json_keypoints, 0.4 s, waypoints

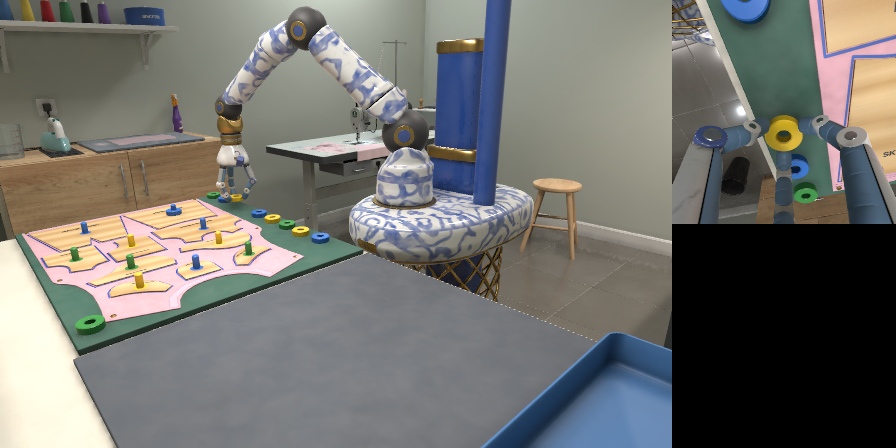R 293 -449 48, 1 -1 -100, 71 -71 2, 35, tips 0 -26 146, 22 13 147, -22 13 147. Base. Camera 910 748 386, -61 -73 -32, -76 65 -3
{"arm": {"points": [290.9, -446.8, 167.5, 273.2, -429.1, 47.0, 312.1, -468.0, 48.1], "thumb": [0.0, -25.6, 146.0], "index": [22.3, 12.7, 146.6], "middle": [-22.0, 12.5, 146.5]}, "base": [0.0, 0.0, 0.000]}

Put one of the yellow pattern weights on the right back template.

{"arm": {"points": [358.8, -412.4, 197.5, 346.8, -400.2, 77.0, 374.9, -429.1, 78.1], "thumb": [0.0, -13.6, 140.9], "index": [5.4, 3.8, 138.8], "middle": [-5.1, 2.5, 138.3]}, "base": [0.0, -0.1, 0.000]}
